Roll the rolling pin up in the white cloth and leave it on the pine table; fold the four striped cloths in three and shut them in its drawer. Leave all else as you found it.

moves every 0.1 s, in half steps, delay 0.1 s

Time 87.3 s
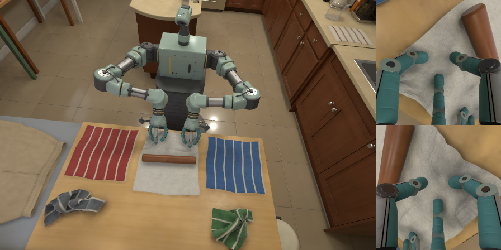C555 R476741394496582443506557582039t500472646i524513646m476513646e411676439 L522741390496582443494442418039t500528647i524488646m476487646e593681425

R500502518i500504501 L502502516i500496501
R502502522m499504501 L502502522m499496501
R501502526 L503502525i501495501
R501502526i501505501 L503502527m499495501
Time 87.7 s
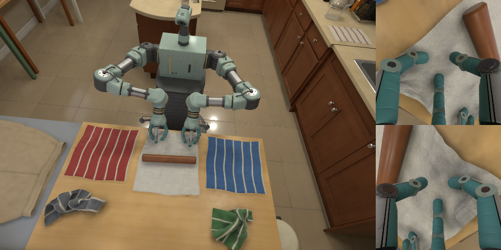C555 R476741395496582443506558582038t500472646i523512646m477513646e411676439 L522741392496582442494442419038t500528647i523488646m476488646e593681425

R501502526i501506501 L503502527i502494501
R501502526m498505501 L503502528
R501502528i502506501 L503502527
R501502528i502506502m498505502 L503502528i502494501m498495502
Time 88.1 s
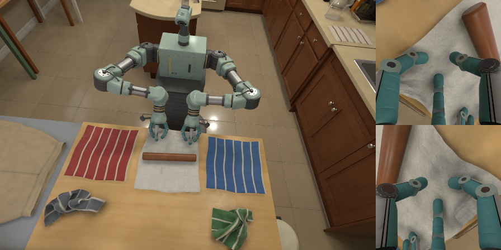C555 R476741399496582442506558581038t500472646i523513646m476513646e411675439 L522741396496582442494442419039t500528647i523487646m477487646e593680426

R501502528 L503502527i502494501
R503502528i503506502 L503502527
R503502528i503507501m499505501 L503504527
R503504528m499506501 L503504527m498495501
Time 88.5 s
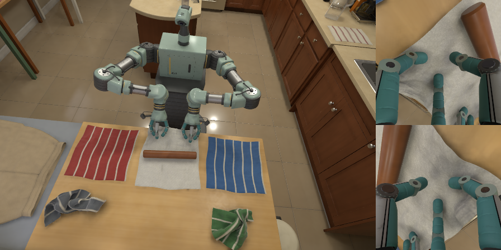C555 R477740403496582442506558581039t500472646i523513647m476513647e411675439 L522740399496582442494442419039t500528647i524486646m476487647e593680426

R501504526 L505504527i502495501
R501504524 L503504525
R500504520i502507502 L504504523
R500504518 L502504518m498494501
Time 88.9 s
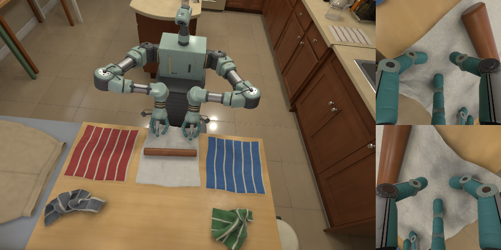C555 R477740405496582442506558581039t500472646i524514646m476513647e412674439 L523740402496582442494442419039t500528647i524486646m476487647e593680426

L502504514
Rm498506501 Lm497494501
hold
hold
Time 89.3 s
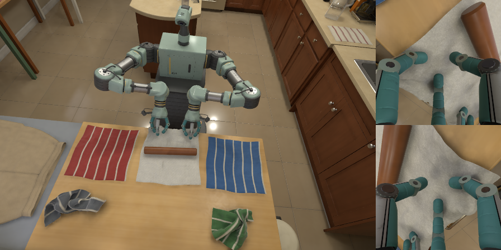C555 R477740407496582442506558581039t500472646i524513647m476513647e412674439 L523740404496582442494442419039t500528647i524486646m476487647e593679425

Li502494502
R497502506t500492500i510512501m491511500 L502500504502500500500t500507500i509490502m490490501
R495496506504500500500t500490500i514514500m487513500 L500496504504500500500t500510500i513488501m486487500
R489488505508500501500i515515500m486513500 L500488502506500499500i515487500m485487500
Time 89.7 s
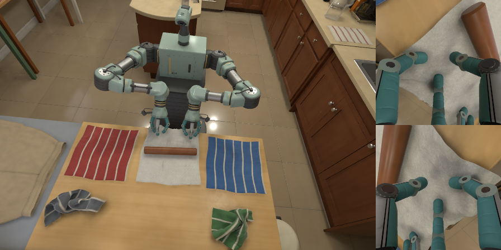C555 R477740407496582442506558581041t500471646i524514646m475514646e412674439 L523740404496582442494442419041t500529647i524486646m475486646e593679425

R484482502512500501500i514513500m488511500 L500482502510500499500i514488500m487489500
R482480502512500499500i511510500m491508500 L498480500512500497500e504484502
R486480502512500499500 L498480502512500499500e502482504
R492482513510500499500i500498501m502496501 L499484512510500499500i498503500m503504500e502486502
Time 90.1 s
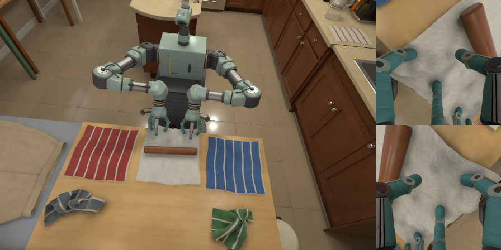C555 R475738407496585447506553585073t500462646i540528646m461527646e409672441 L523738404496585447494447416073t500538647i539473647m460473646e593677426

R499488530506500499500i494492501m506493501 L501490530i494507500m506507500
R502494551i492491500m507493500 L504494551i493508500m507507500
R505498567i494493500m505495500 L507498567m505505500
R506502573 L506502573
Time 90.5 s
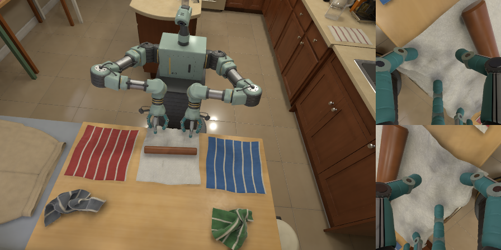C555 R474737411496587450506550586065t500462646i536523647m465522647e408671441 L523737407496586450494450414065t500538647i536479647m464479646e593676426

R507506567 L505506567
R506514557 L504512557
R503524545 L503524545
R503532530 L503532530
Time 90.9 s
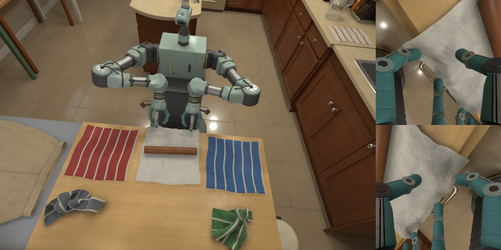C555 R475738421497586450506550586060t500462646i533519647m467519647e410671440 L523738417496586450494449414060t500538647i533481647m467481646e591675425

R500538516 L502538516
R500536502 L500536502
R499528492 L501528492
R500518486e496510500 L500518486
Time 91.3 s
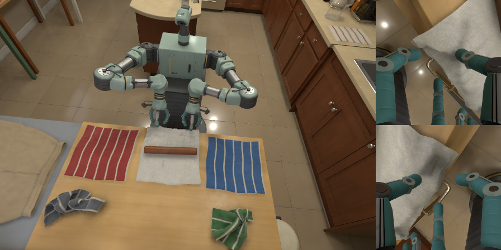C555 R475743424496587450506550586060t500462646i533519647m467519647e412675439 L524743421496586450494450414060t500538647i533481647m467481646e589679424

R498508480 L498508480
R498502478 L499504476
R497500472 L497500472
R497498472 L499498472
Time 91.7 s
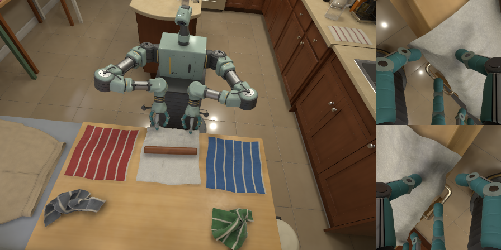C555 R475746421496587450506550586060t500462646i533519647m467519647e411676439 L523746417496586450493450414060t500538647i533481647m467481646e590681424

R497498473 L497498473
R498498480 L498498480
hold
hold
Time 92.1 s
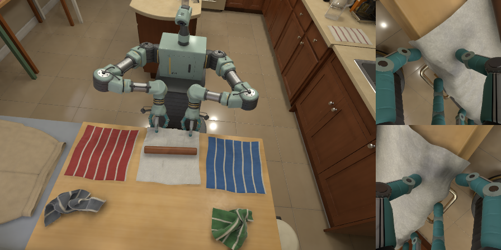C555 R475746417496587450506550586060t500462646i533519647m467519647e410676439 L523746413496587450494450414060t500538647i533481647m467481646e591682425

hold
hold
R503498508t500498500i501501500m499501500 L499496508t500501500i501499500m499499500
R504498515t500496500i503502500m496502500 L496498516t500504500i503498500m497498500
R507498523 L495498524
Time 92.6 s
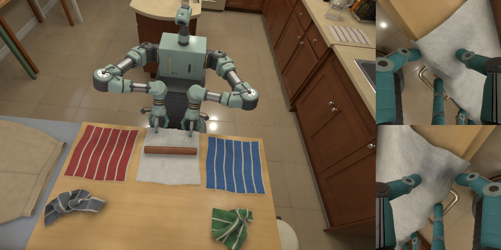C555 R475746417496587450506550586062t500461646i534520647m467520647e410677439 L523746413496586450494450414062t500539647i534480647m466480646e591682425

R507498525t500496500i503502500m496502500 L495498528t500503500i503498500m497498500
R506500521t500495500i505503500m495503500 L498500522t500505500i505497500m495497500
R504500515i504502500 L496500514t500504500i503498500m496498500
R503504506t500492500i508504500m493504500 L497504506t500509500i508496500m492496500
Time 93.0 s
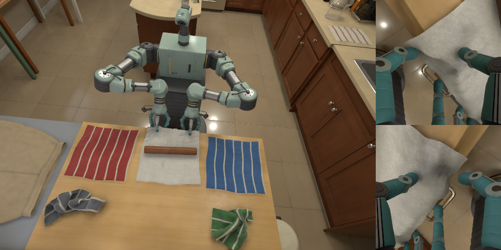C555 R476746420496587450506550586073t500455646i538522647m461522647e411676438 L522746416496586450494450414073t500545647i538478647m462478646e589681424

R502508500t500496500i503502500m497502500 L498508500t500503500i503498500m497498500
R501510494t500490500i509505500m491505500 L498510496t500510500i509495500m491495500
R499512492t500497500i503502500m497502500 L499512492t500503500i503498500m497498500
R499510490t500490500i509506500m491505500 L499510490t500511500i510494500m490494500
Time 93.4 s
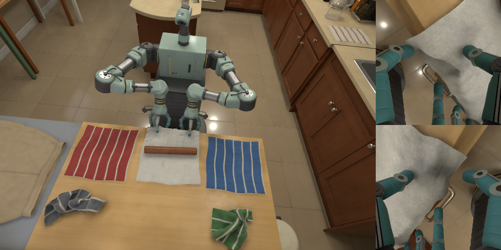C555 R476748419496587450506550586089t500447646i546526647m454526647e412678438 L522748416496586450494450414089t500553647i545474647m455474647e589683424

R499508490t500491500i508505500m492505500 L501508490t500509500i508495500m492495500
R499504490 L499504490
R499502488 L499502490
R499500488 L499500488
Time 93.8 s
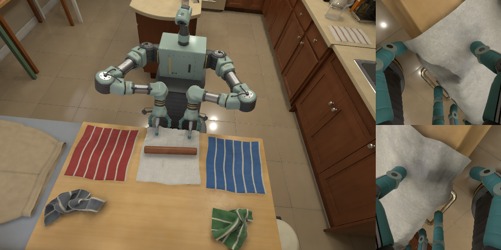C555 R476749417496587450506550586107t500438646i553531647m447531647e411679438 L522749414496586450493450414106t500562647i553469647m447469647e589684424

R500498486 L500500486
R500498486 L500498484m499500500
R498498484 L498498484
R498498486 L498498486
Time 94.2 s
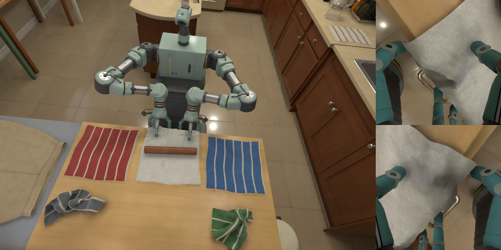C555 R476749415496587450506550586107t500438646i553531647m447531647e411679438 L522750411496586450493450414107t500562647i553469647m447469647e590684424

R499498490 L499498490
R499498494
L500496498
hold
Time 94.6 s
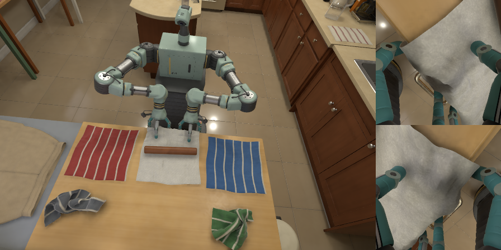C555 R475750413496587450506550586107t500438646i553531647m447531647e410680438 L522750410496587450494450414107t500562647i553469647m446469647e590685424

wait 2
R502494502t500503501i498499500m502499500 L500496502t500497500i498501500m502501500
R502492504t500508500i495497500m505497500 L502494504t500494500i494504500m507504500
Rt500505500i498499500m502499500 L501492506t500497500i498501500m503501500
R501492506t500503500i497498500m504498500 L501490506t500498500i497502500m504502500
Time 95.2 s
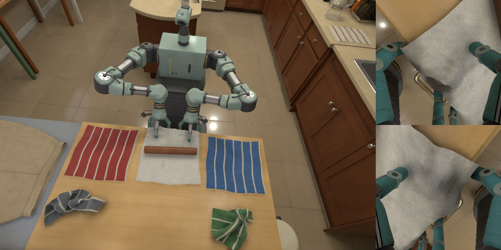C555 R475749413496587450506550586100t500443647i551529647m449530647e410679438 L522749410496586450494450414100t500558647i550471647m450471647e591684424

R499492506i497498500m504498500 L499490506t500489499i486508499m514508499
R499490506t500501500 L499492506t500498500i497502500m504503500
R499490506t500502500i496498500m504497500 L499492506t500499500i497502500m502501500
R499490506t500503500i496498500m504497500 L499492506t500501500i499501500m499500500
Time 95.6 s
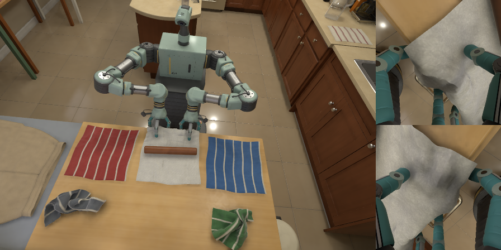C555 R475748414497587450506550586093t500445647i547528647m453527647e410679439 L522748410496586450494450414087t500554647i544474647m457475647e590683424

R501490506t500503500i496498500 L502490504t500498500
Rt500507500i496497500m504498500 L501490506t500496500i496503500m504502500
R502492504t500503500i496497500m504498500 Lt500495500i497502500
R502492504t500504500i496497500m504498500 L501492506t500495500i496503500m505502500
